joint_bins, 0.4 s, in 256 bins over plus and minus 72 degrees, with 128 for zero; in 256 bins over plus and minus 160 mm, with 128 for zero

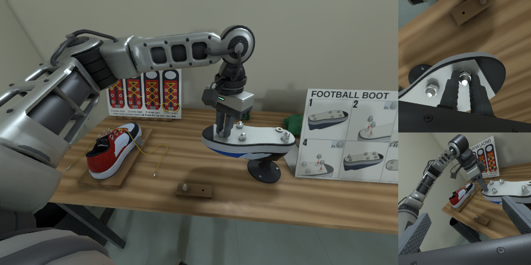R joints 22 41 31 134 -59 84 9, 299 -191 340, 28 95 -16, 88 -32 -37, 110. L joints 104 31 -90 99 -77 96 -136, 430 98 187, 0 0 -100, 42 91 0, 17. Torso joints 343. Base. Camera 119 35 428, 72 32 -62, 41 -91 0

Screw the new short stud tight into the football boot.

128 128 128 128 128 128 128 255 128 128 128 128 128 128 128 73 128 128 128 128
